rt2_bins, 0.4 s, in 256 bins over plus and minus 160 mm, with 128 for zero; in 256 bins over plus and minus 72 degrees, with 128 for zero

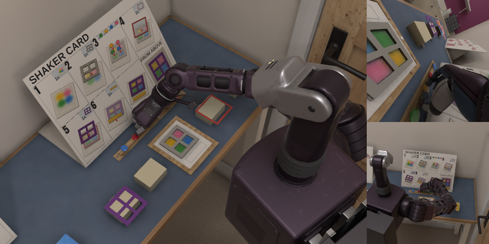R 543 -8 11, 35 11 -93, -26 97 2, 7, tips 15 25 90, 15 52 91, 5 37 57, -8 34 51, -17 33 47. Base. Camera -141 367 1150, 45 -34 -82, -60 -80 0

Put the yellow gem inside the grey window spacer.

0 121 126 139 128 128 128 255 128 128 128 128 127 128 128 128 127 128 128 127 127 129 127 128 128 128
